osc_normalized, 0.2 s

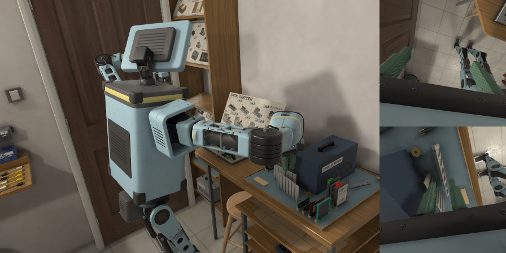R 380 -453 142, 0 0 -100, -97 23 0, 24. L 312 410 348, 0 0 -100, 0 -100 0, 110. Base. Camera -476 -1078 791, 50 78 -39, 81 -57 -12

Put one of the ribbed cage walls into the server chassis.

[-0.001, -0.012, -0.039, 0.000, 0.000, 0.000, 0.56, 0.000, 0.000, 0.000, 0.000, 0.000, 0.000, -1.00, 0.000, 0.000, 0.000]
